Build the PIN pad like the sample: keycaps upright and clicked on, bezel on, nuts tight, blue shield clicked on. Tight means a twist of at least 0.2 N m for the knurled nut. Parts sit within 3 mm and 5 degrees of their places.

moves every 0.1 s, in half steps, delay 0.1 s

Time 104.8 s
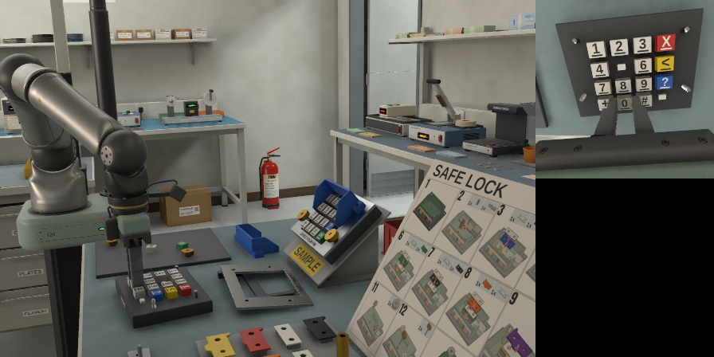C512 R436597486501600499539499408022e372507542

hold
hold
R500496500
R500490500500500500475
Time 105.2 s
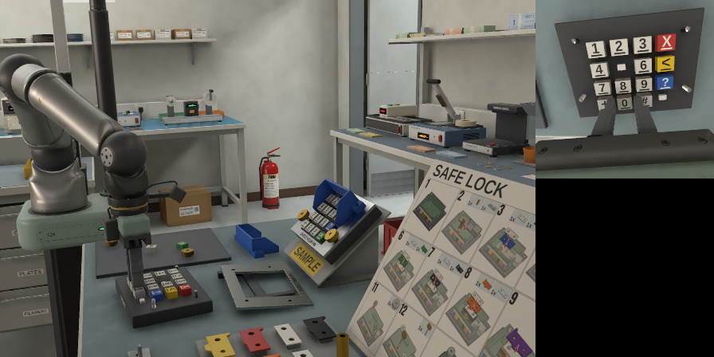C512 R436597486501600499539499408025e372507543

hold
R500496500
hold
R500500500
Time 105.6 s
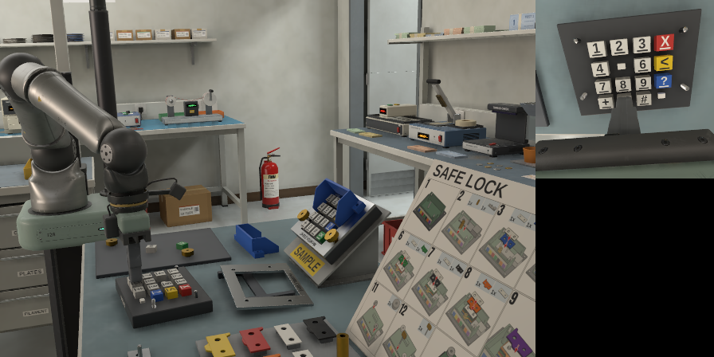C512 R436596486501600499539499408000e372506543

R500508500
R500516500
R500520500
R500522500
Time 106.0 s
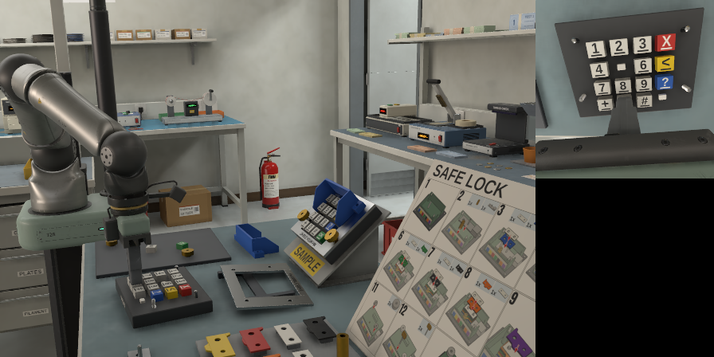C512 R436597486501600499539499408000e372507543

R500522500
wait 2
R500510500
R500498500
R499490504
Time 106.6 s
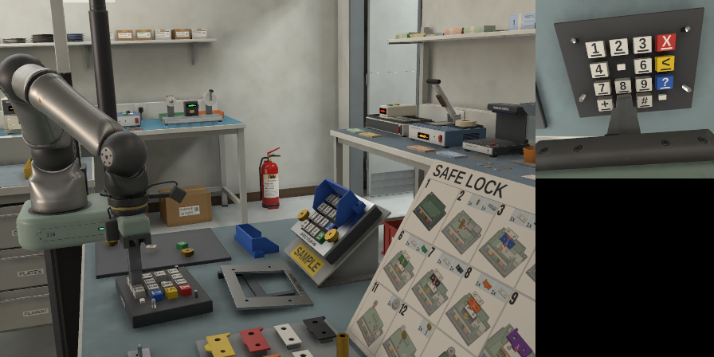C512 R436597486501600499539499408000e373507543

R498484514500502500527
R495484540500508500500
R494488570500514500500
R491492598500520500500
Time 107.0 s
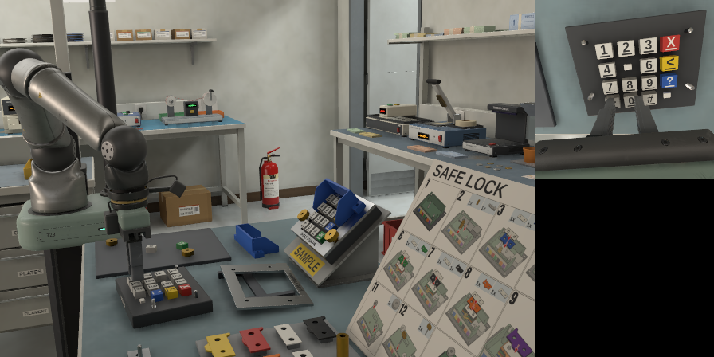C512 R436595490500600499537499407027e371503545

R487498618502526501500
R486500626502528501500
R486500626502526501500
R485500628502526501500
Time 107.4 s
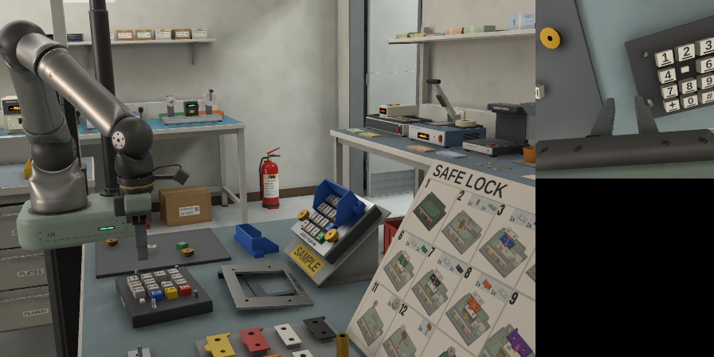C512 R434594514500600499520499402027e369488557

R486504626502526501500e498452563
R490514608502522501500
R492522584502518501500
R496522551502510501500
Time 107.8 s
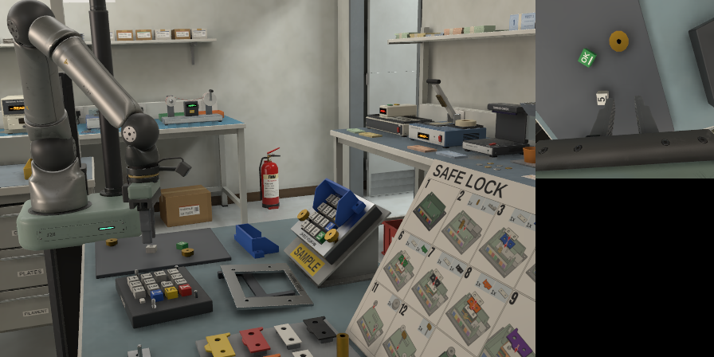C512 R431595541500600500501500400027e370477571

R497518522500504500500
R500512506
hold
hold
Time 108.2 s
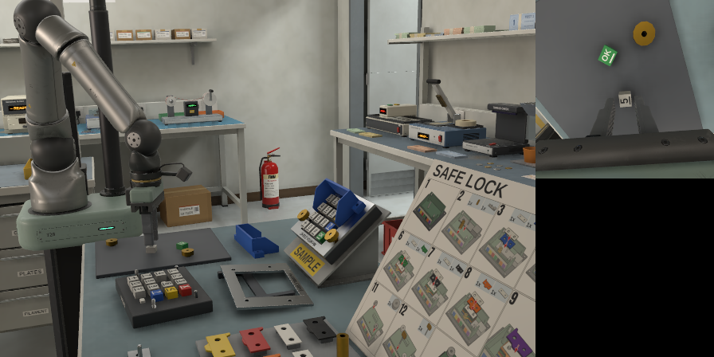C512 R430599548500600500496500400027e372476573

hold
R499508497
R497514497
R498514499
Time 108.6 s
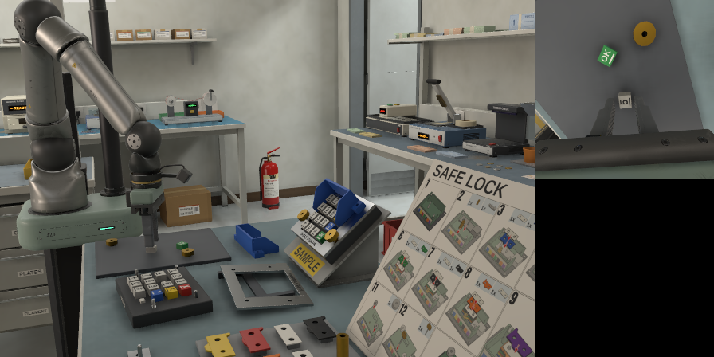C512 R430600548500600500496500400027e372477573

R500508500500502500500
R500504500
R500502500500500500481
hold
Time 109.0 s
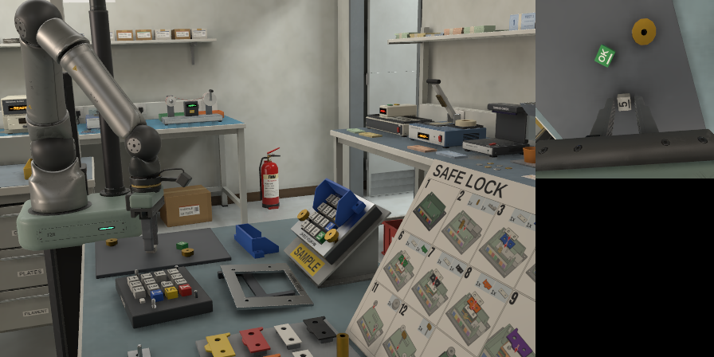C512 R430602548500600500495500400027e373477572

hold
hold
R500498500
R501486496500502500500
R504470487500506500500
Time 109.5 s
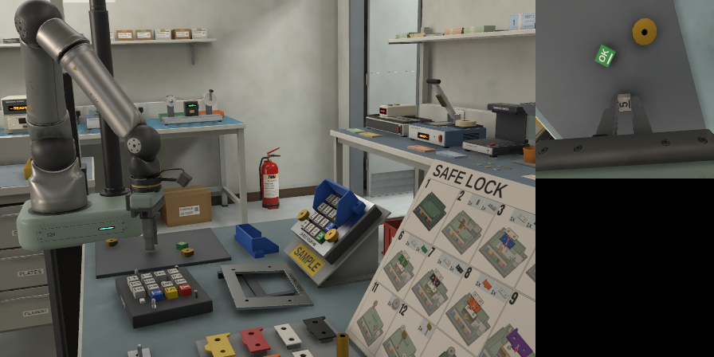C512 R430601548500600500495500400017e373477572

R512460464500520500500
R521458435500536500500
R530470409500552500500
R536486390500560500500
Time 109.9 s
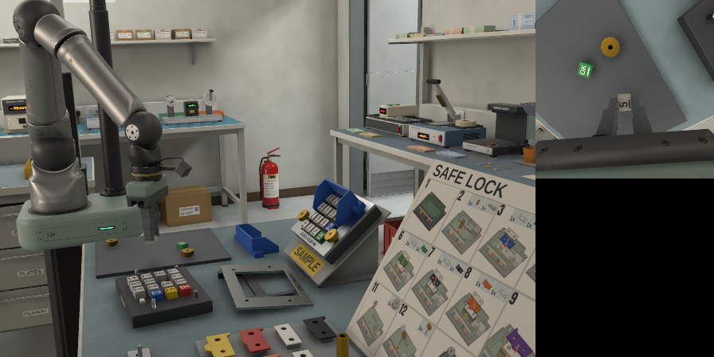C512 R433593537500600500475500403017e372477572

R538498384500564500500
R538500384498566499500
R539500382498566499500e538562447
R537502386498562499500
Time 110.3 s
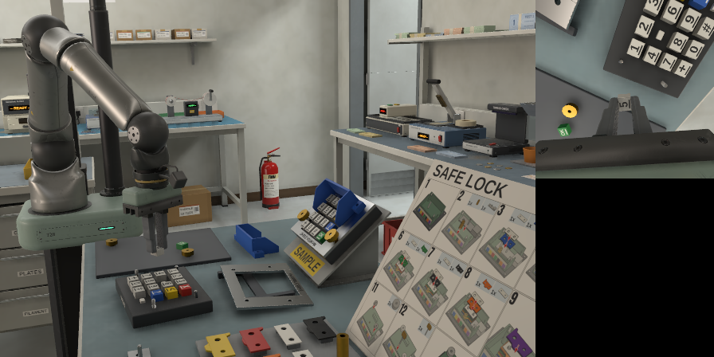C512 R441592512499600500431500427017e379487562

R531506401498554499500
R525508424498544499500
R515510454498526499500
R507510479500510500500
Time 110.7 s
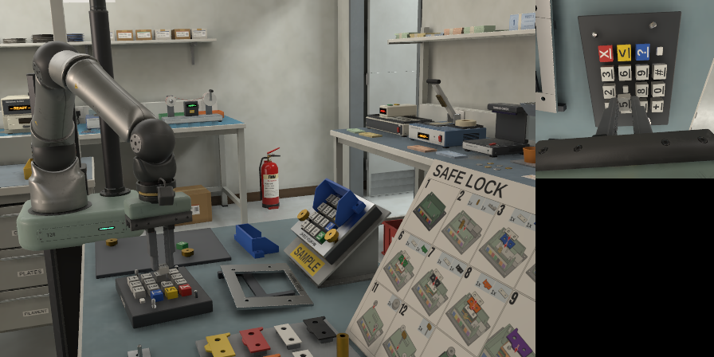C512 R447593492500600500409500458017e388501552

hold
hold
R500500500498500499500
hold
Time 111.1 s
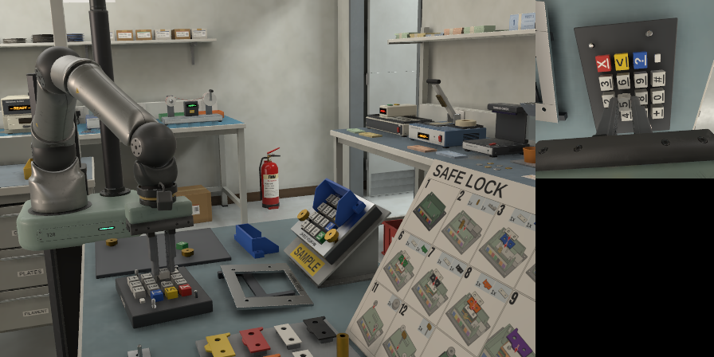C512 R448594490500600500408500460017e389504551

hold
R499508502502500501500
R499516502
R499516502
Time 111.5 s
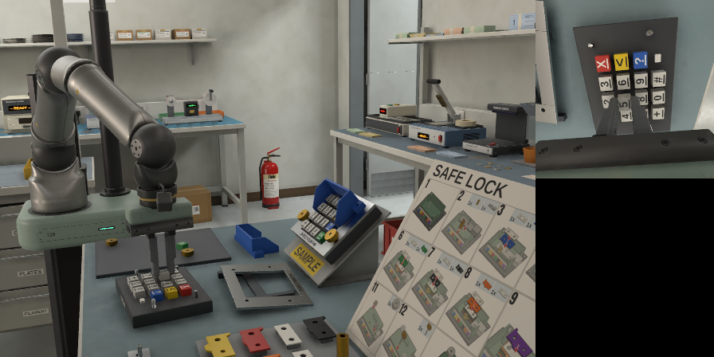C512 R448595490500600500408500460017e389504551

R499510502500500500515
R498504499500500500505
hold
hold
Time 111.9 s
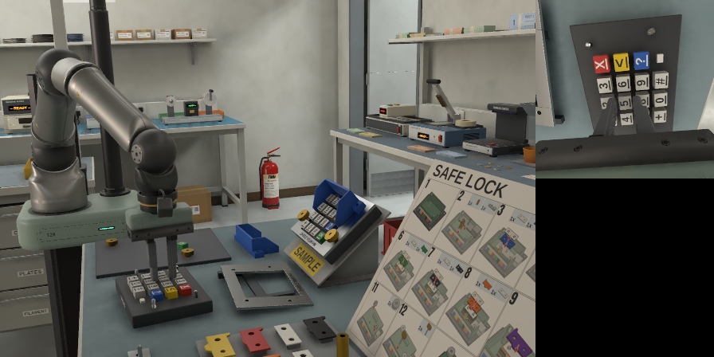C512 R448597491500600501408500460022e389504550

R500500500
R500494500
R500490500500500500478
R500492500
hold
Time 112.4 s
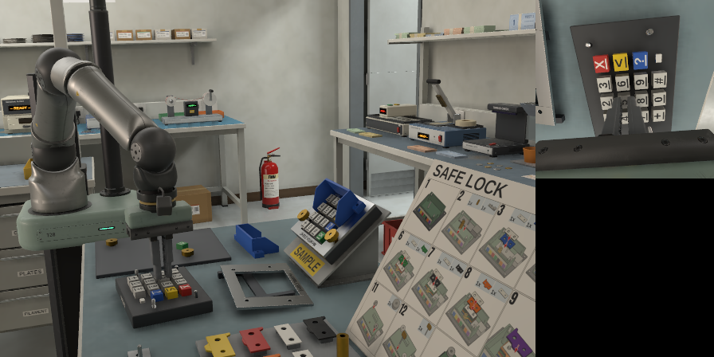C512 R447596491500600501408500460000e389504551

hold
hold
R500508500
R500516500
R500520500
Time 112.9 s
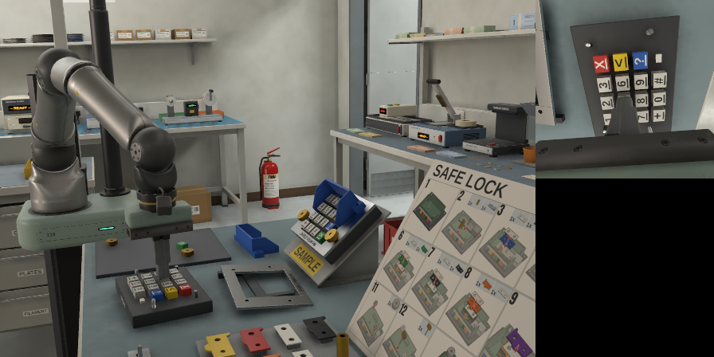C512 R447597490500600501408500460000e389504551

R500520500
R500522500
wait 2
R500510500
R499498502
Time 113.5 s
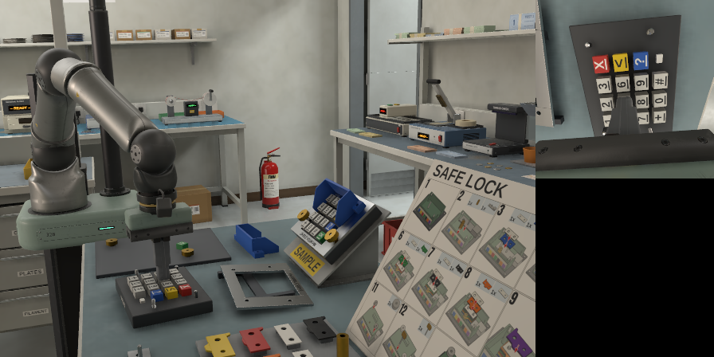C512 R447597490500600500408500460000e389505550

R501492504
R500488513500498500527
R500488540500490500500
R498490569500482500500
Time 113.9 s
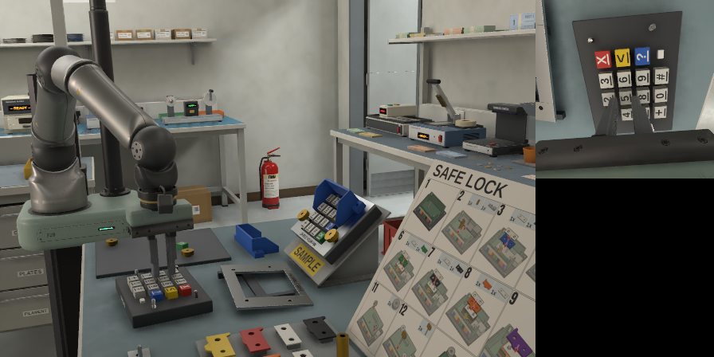C512 R447596493500600501409500458027e389503551

R498494596500476500500
R498498615500472500500
R497500623500468500500
R497500625500468500500e482450547
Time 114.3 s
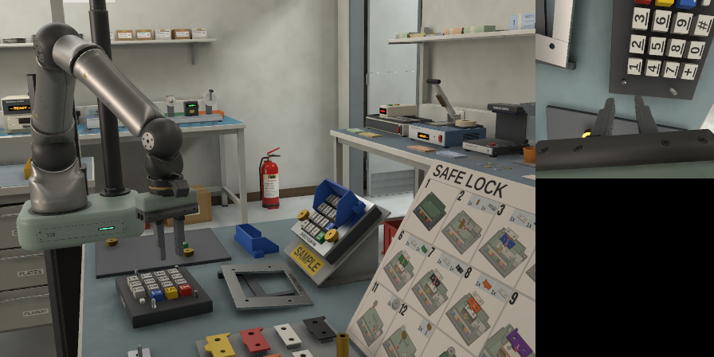C512 R447595515500600500419500441027e386491561

R497500623500470500500
R498502621502470501500
R499510605502474501500
R498518582500480500500
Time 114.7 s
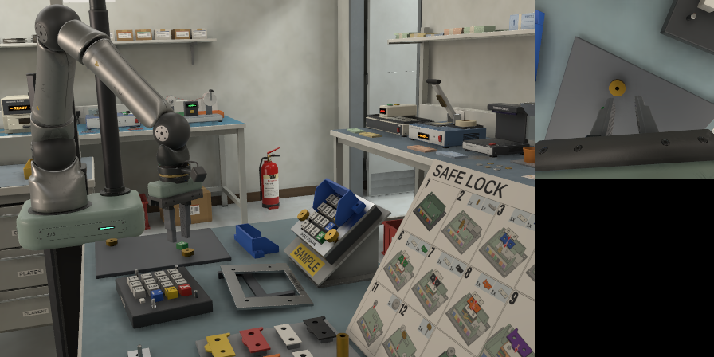C512 R447595542500600500435500424027e383481572

R498520550500488500500
R499516521502494501500
R501510504
hold
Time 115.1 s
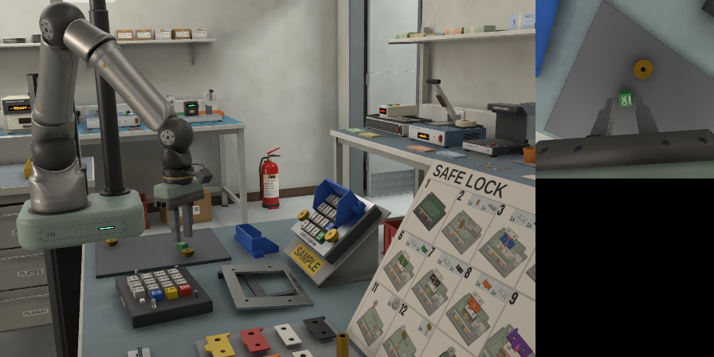C512 R447599551500600500441500419027e385479575

hold
hold
R498508499
R496516499
R496514499
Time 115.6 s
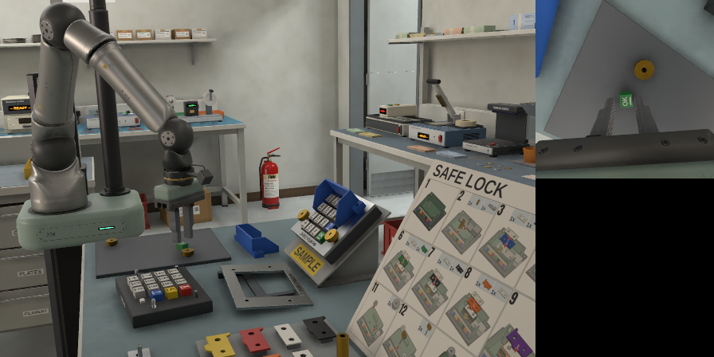C512 R447600552500600500441500419027e385480575

R498508499
hold
R501502498500500500481
hold
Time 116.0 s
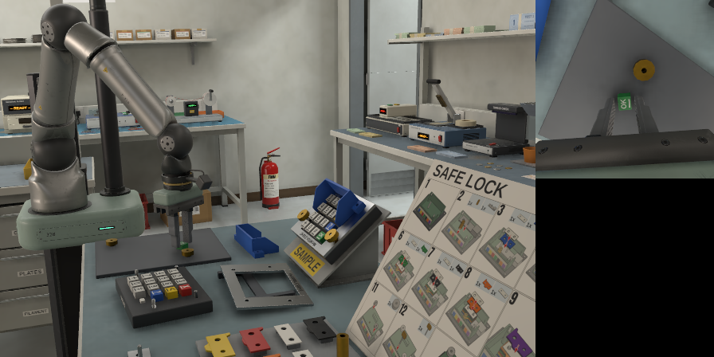C512 R446602551500600500441500419027e386480574

hold
hold
R500496500
R501484496500502500500
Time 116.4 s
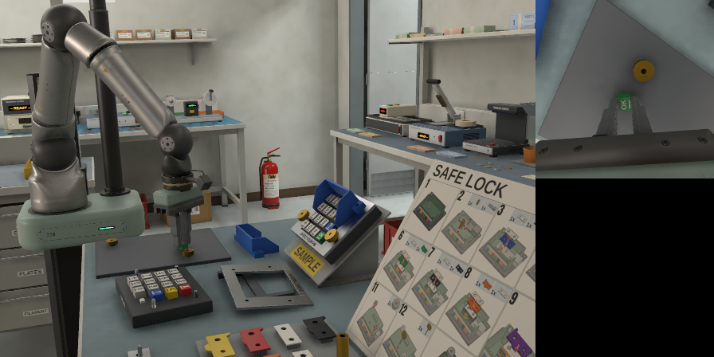C512 R447602551500600500441500419017e386480574

R500472487
R499462460500508500500
R497458427500514500500
R494470397500520500500
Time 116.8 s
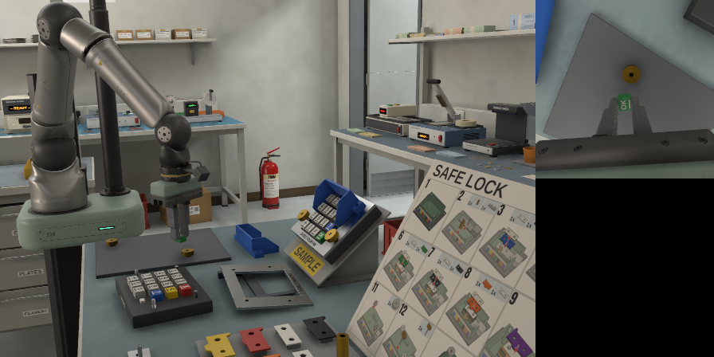C512 R446595545500600500437500422017e383479574

R494488378500524500500
R494498370500526500500
R493500367498526499500
R495500368498524499500e505556441
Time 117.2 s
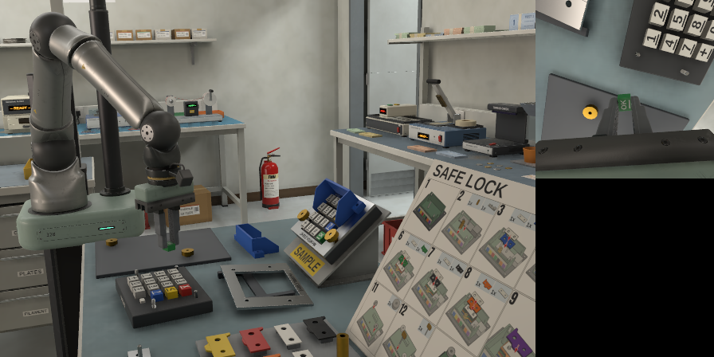C512 R445592518500600501424500435017e383485565

R494502370498524499500
R492502369498526499500
R495500374498526499500
R496504389498522499500
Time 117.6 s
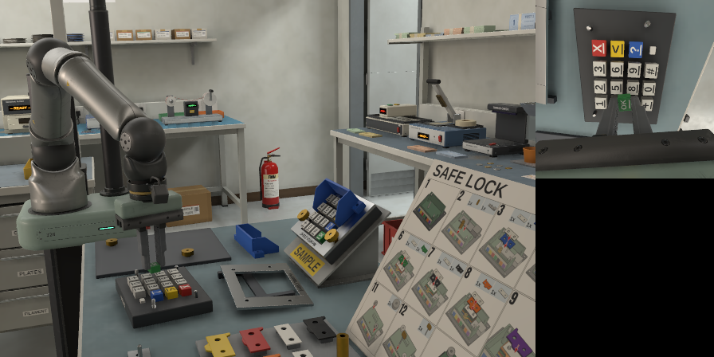C512 R443592489500600501413500451017e385499552

R497510413500516500500
R498510449500510500500
R501508479
R502502494
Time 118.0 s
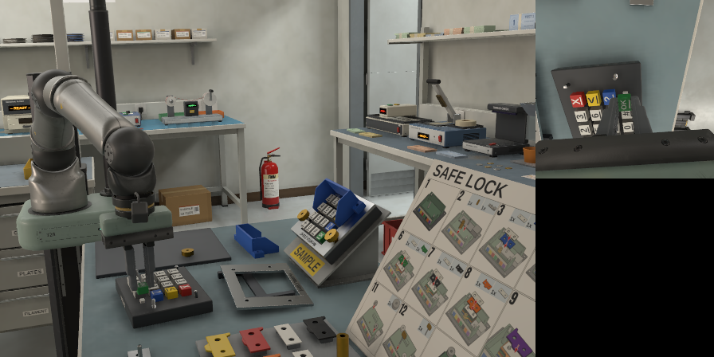C512 R442594473500600501408500460017e389515544

R501502498
hold
hold
R499508502498500499500
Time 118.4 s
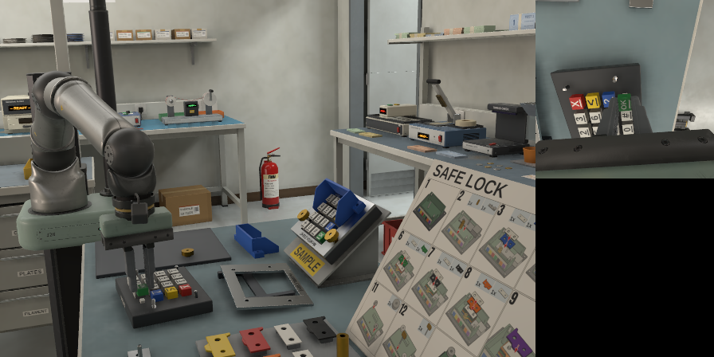C512 R442594473500600500408500460017e389516543

R497516501
R497514501
R500510500499500502515
R500504500499500502505
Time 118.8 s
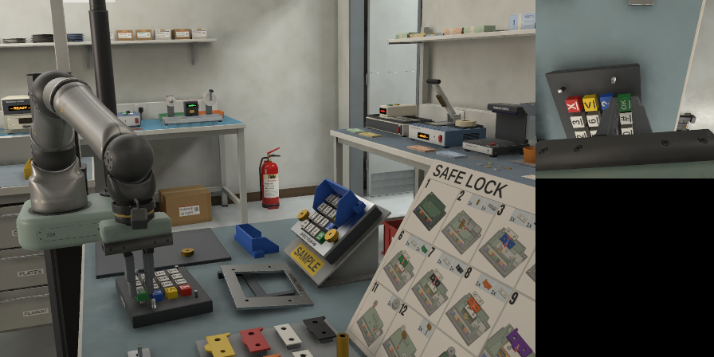C512 R441597473500600500408500460022e389516543

hold
R500496500
R500490500500500500478
hold
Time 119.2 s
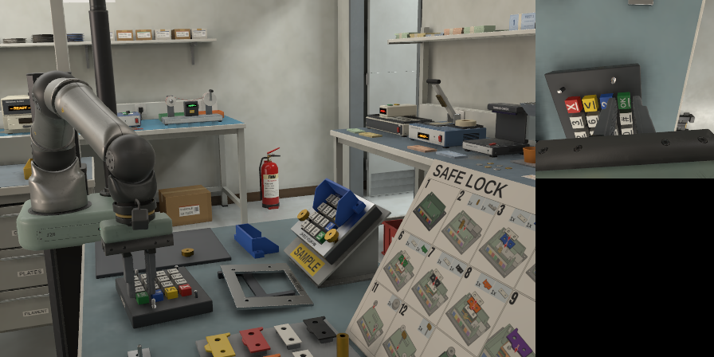C512 R441596473499600499408499460008e389516543

R500496500
hold
R500500500
R500508500
R500516500
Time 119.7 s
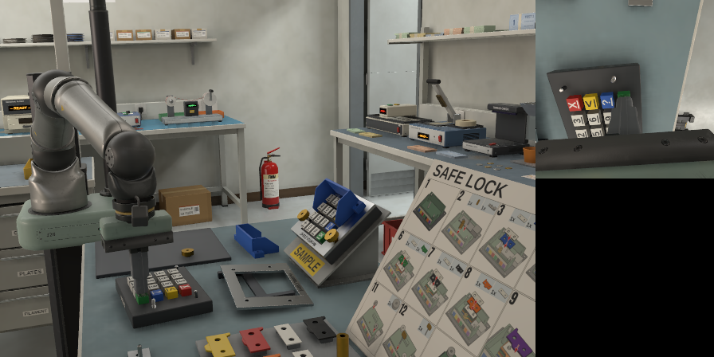C512 R441596473499600499408499460000e389515543

R500520500
R500522500
R500522500
hold
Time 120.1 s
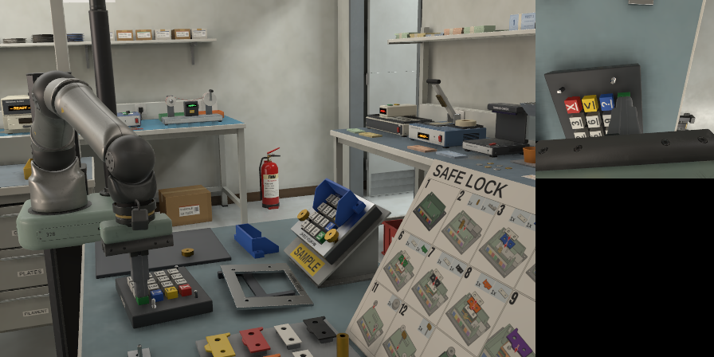C512 R441597473500600499408499460000e389516543

hold
R500510500
R502498501
R503492503500496500500
R510488509500492500540
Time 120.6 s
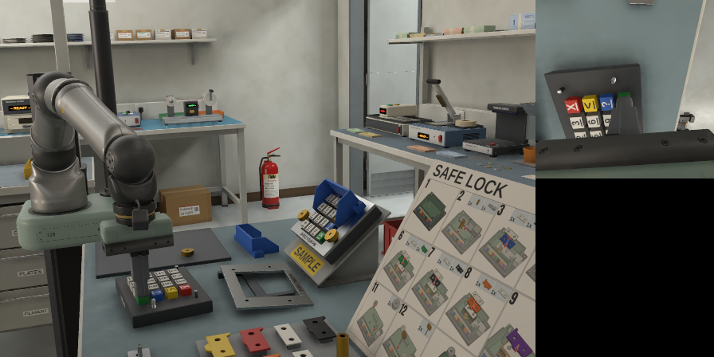C512 R442597473499600500408499460000e389516543

R530488525499474502540
R555492543501454503540
R576496563503438505516
R589500574504424506500
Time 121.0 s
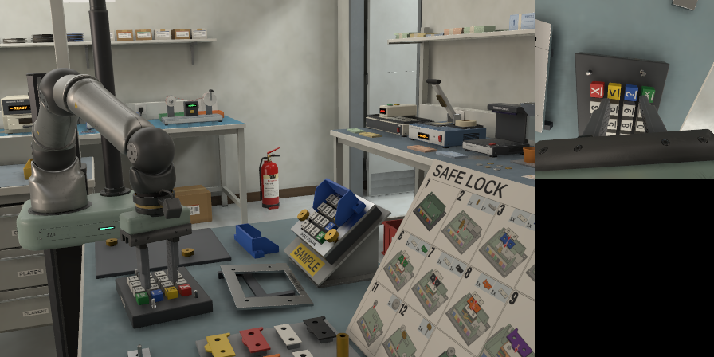C512 R450595480498600500422499438043e392515545

R596500580504418506500
R596500580506418506500
R596502580507420504500
R595506577508422502500
